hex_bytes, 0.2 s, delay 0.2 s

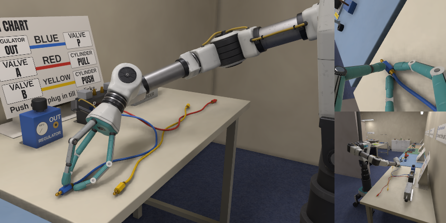R -209 377 624, -36 64 -68, 30 77 57, 19, tips 0 -17 200, 14 7 199, -14 7 199. Base. Camera 392, 0 31 95, 100 -1 0

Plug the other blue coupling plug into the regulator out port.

800800800800800800F4D80080E7FA7F78188018008237FD800800800
